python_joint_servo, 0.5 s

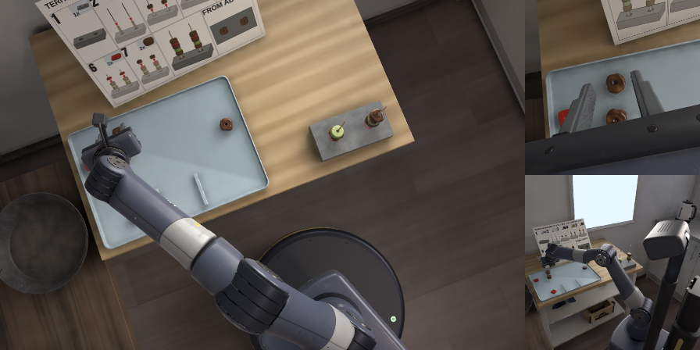R joints -12 45 52 -21 50 36, 748 85 905, 59 -16 -79, -26 -97 0, 44. Torso joints 320. Base. Camera 360 -41 1869, 10 -7 -99, -66 -75 -1
arm.servo_j([-0.212, 0.791, 0.901, -0.371, 0.878, 0.625])
arm.gripper.move(0.044)
torso.move(0.320)
base.move(0.000, 0.000, 0.000)

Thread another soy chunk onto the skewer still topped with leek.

arm.servo_j([-0.203, 0.851, 0.826, -0.361, 0.883, 0.607])
